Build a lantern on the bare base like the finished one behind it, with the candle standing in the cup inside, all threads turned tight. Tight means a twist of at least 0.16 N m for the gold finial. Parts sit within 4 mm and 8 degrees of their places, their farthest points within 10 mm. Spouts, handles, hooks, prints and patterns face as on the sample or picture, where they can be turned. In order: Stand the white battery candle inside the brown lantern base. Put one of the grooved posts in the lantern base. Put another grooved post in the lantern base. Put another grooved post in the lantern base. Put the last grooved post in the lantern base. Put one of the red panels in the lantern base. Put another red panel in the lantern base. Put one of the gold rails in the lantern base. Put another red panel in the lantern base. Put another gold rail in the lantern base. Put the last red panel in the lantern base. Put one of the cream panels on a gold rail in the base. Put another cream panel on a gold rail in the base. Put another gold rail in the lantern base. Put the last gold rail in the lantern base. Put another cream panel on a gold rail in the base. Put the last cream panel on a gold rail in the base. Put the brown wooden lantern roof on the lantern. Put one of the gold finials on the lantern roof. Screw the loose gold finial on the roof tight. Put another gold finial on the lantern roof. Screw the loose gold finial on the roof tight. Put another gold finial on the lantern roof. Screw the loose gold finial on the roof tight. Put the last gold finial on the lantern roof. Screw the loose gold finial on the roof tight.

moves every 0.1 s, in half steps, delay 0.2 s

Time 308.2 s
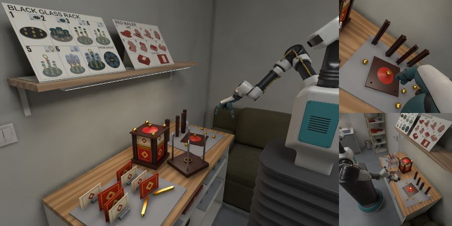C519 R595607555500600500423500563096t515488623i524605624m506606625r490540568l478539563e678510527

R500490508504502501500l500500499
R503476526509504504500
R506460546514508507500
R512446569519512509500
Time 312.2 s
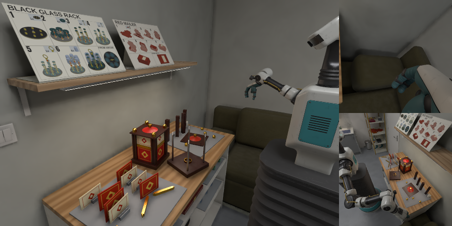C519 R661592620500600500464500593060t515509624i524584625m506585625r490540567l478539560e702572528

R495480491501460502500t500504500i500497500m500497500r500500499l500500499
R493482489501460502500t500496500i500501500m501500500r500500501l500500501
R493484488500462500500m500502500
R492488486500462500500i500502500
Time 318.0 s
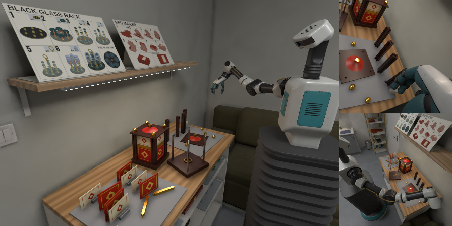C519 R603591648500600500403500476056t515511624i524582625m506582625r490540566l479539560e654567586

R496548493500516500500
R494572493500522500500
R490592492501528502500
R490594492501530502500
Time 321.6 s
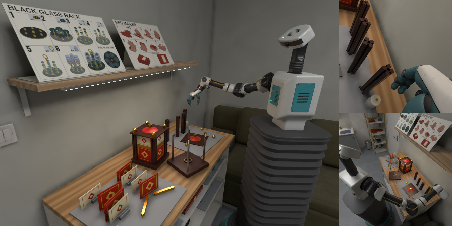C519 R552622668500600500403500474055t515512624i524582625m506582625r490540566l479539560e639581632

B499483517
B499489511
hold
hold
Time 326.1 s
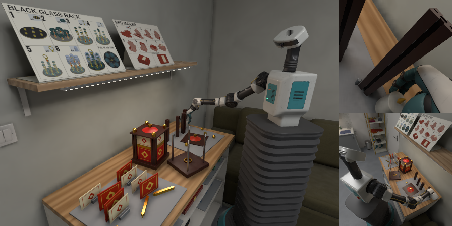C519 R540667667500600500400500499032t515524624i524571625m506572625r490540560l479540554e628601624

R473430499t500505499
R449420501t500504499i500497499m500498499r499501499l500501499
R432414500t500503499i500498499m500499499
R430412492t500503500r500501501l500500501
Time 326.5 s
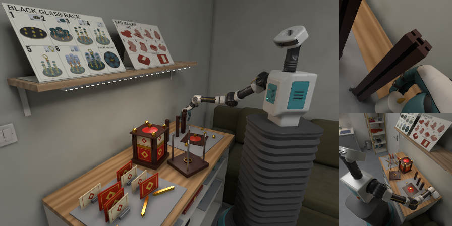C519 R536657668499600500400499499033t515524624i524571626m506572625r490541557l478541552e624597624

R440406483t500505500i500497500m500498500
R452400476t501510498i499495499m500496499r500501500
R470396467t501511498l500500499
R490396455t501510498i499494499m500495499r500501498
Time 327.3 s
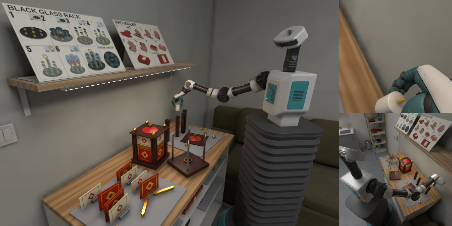C519 R520621658499600501400499500032t515524624i524571625m506572625r490543556l478542551e615590623

R546466455
R533486468r500499502l500500501
R520496480t501505499l500500501
Rt501503500i500498500r500500502l500500502
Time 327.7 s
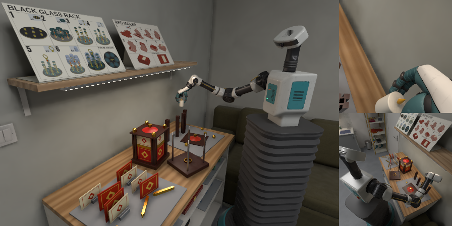C519 R529611648499600501400499500033t515524624i524571626m506572625r490542557l478541552e626591630

Rt501502500m500499500r500499502l501499502
Rt500502500r500499502l501499502
Rt500502500r500499502l501499502
Ri500499500r500500503l500500502 B500501501
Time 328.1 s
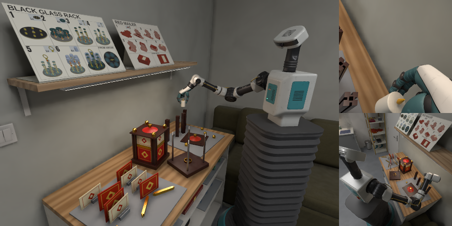C519 R530612647500600500400500500033t516523625i524571626m506572625r490541560l479540554e628591631

Rt500502500l500500502 B499509509
Rr500500502l500500502 B498523522
Rt500501500m500500499 B497538536
Rr500499501 B496548546
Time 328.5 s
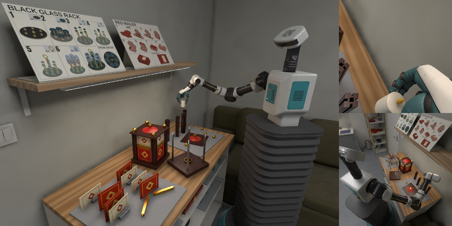C519 R528612643500600499400500498034t516522625i524571626m506572625r490541563l479540557e625591626

Rl500500501 B495551549
B496547546
Rr500500501 B497536535
B498521521
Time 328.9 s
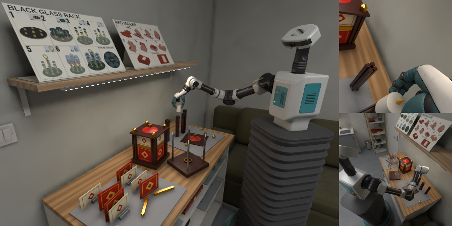C519 R517611600500600501401500484034t516522625i524571626m506572625r490540564l479540558e615591598

hold
hold
hold
hold
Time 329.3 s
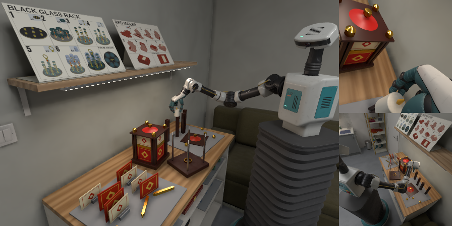C519 R514611586500600500402500479034t516522625i524571626m506572625r490540565l478540558e613591591

hold
hold
hold
hold
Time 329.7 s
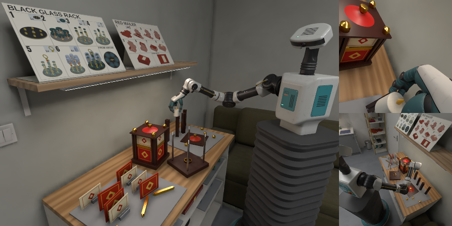C519 R514612587500600500402500479034t516522625i524571626m506572624r490540565l478540558e613591591

hold
hold
hold
R504484491
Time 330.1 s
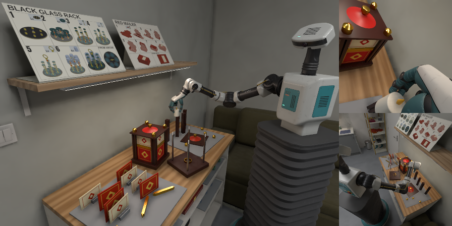C519 R514612587500600500402500479034t516522625i524571626m506572624r490540565l478540558e613591591

R506474482
R506458461
R507446440
R507436417500498500500
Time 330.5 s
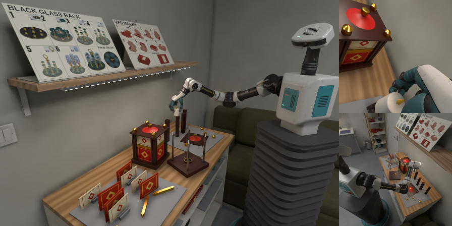C519 R514609585500600500402500479034t516522625i524571626m506572624r490540565l478540558e612591590

R509434402
R510436392
R510440392
R510450398
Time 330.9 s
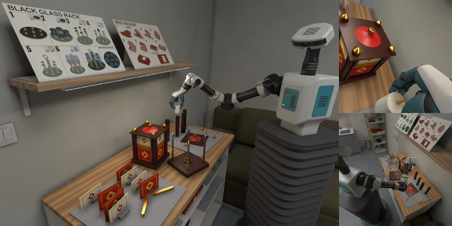C519 R515597569499600500402499478034t516522625i524571626m506572624r490540565l478540558e603595578

R509462411
R508482436499498498500
R507496463
R506502484
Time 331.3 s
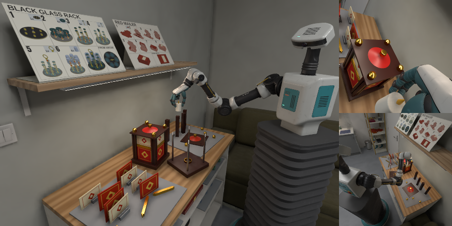C519 R517589548500600500402500478034t516522625i524571626m506572624r490540565l478540558e595598560

hold
hold
hold
hold
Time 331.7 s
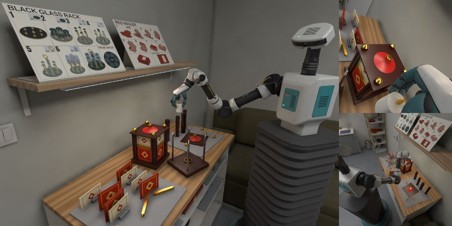C519 R517589546500600500403500478034t516522625i524571626m506572624r490540565l478540558e594598558

hold
hold
hold
B500503497
B498511489
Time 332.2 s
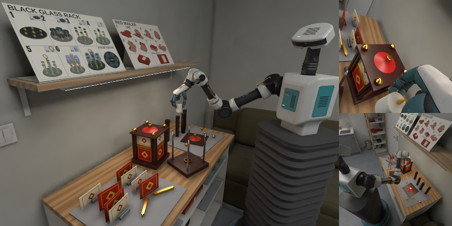C519 R517589546500600499403500477034t516522625i524571626m506572624r490540565l478540558e594598558

B497522477
R508492490502500501500 B496533466
B495542456
B493550449
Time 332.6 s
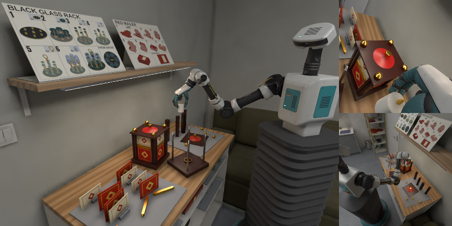C519 R524590549500600499401500484034t516522625i524571626m506572624r490540565l478540558e602599554

B493555444
B494557441
B494555442
B494553444
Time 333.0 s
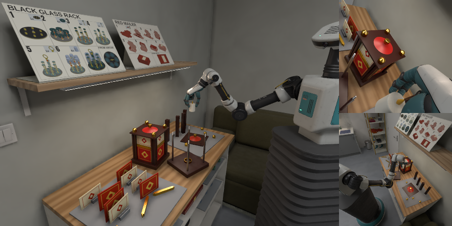C519 R544589549500600500400500500034t516522625i524571626m506572624r490540565l478540558e621599543

B495547450
B495540458
B496531469
B497520480
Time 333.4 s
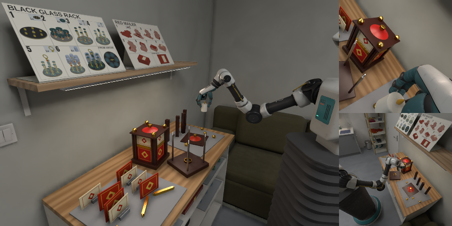C519 R562589549500600500401500515034t516522625i524571626m506572624r490540565l478540558e638598532

B499508490
hold
hold
hold
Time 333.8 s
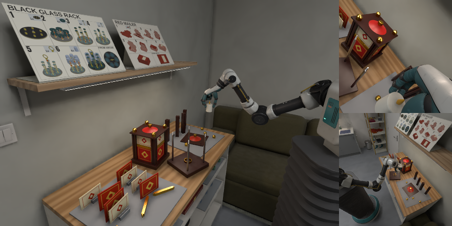C519 R566589549500600500402500519034t516522625i524571626m506572624r490540565l478540558e642598529

hold
hold
hold
hold
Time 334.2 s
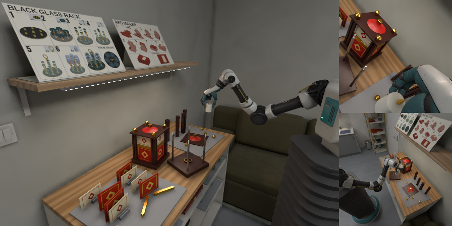C519 R566589549500600500402500519034t516522625i524571626m506572624r490540565l478540558e641599528

hold
R496496493500498500500
R489496482500494500500
R476506465500490500500
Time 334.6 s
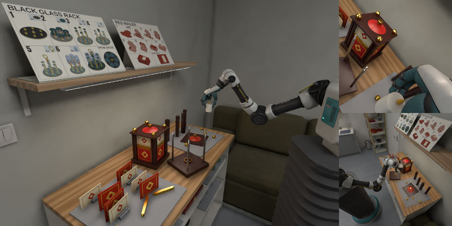C519 R566590549500600500402500519034t516522625i524571626m506572624r490540565l478540558e641598528

R463524454500486500500
R451542443500482500500
R446554436501478502500
R443562433501476502500
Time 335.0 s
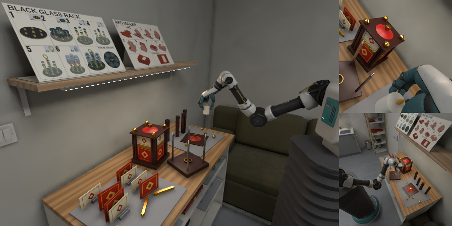C519 R559594541500600500400500510034t516522625i524571626m506572624r490540565l478540558e636600520

R445566434501476502500
R445566434500476500500
R446568436500476500500
R446570436501476502500
